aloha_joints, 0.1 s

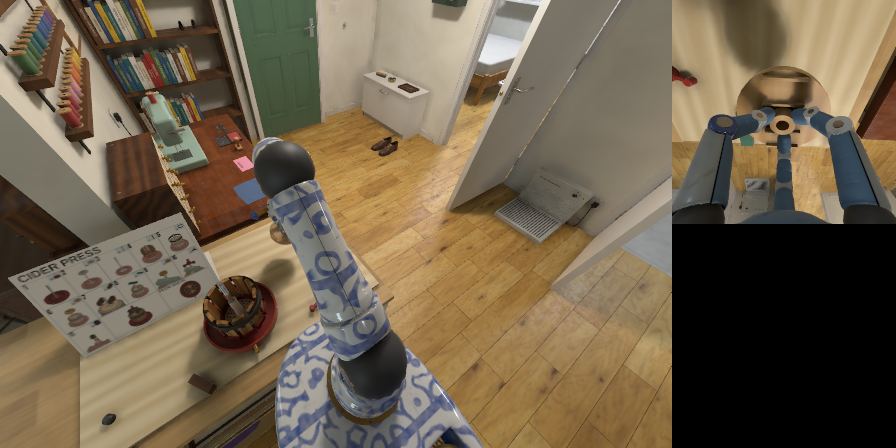R joints 0 45 -10 86 9 49 13, 594 -62 173, 2 -1 -100, 90 -43 2, 26, tips 0 -20 146, 15 9 146, -22 13 146. Torso joints 595. Base. Camera 6 108 856, 55 -36 -75, -55 -83 0
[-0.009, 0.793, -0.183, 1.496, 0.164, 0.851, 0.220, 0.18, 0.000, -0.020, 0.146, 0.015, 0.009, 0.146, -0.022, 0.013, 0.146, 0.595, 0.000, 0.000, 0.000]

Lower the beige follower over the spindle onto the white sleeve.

[-0.109, 0.681, -0.193, 1.597, 0.157, 0.870, 0.324, 0.07, 0.000, -0.005, 0.139, -0.002, -0.002, 0.135, -0.005, 0.002, 0.137, 0.595, 0.000, 0.000, 0.000]
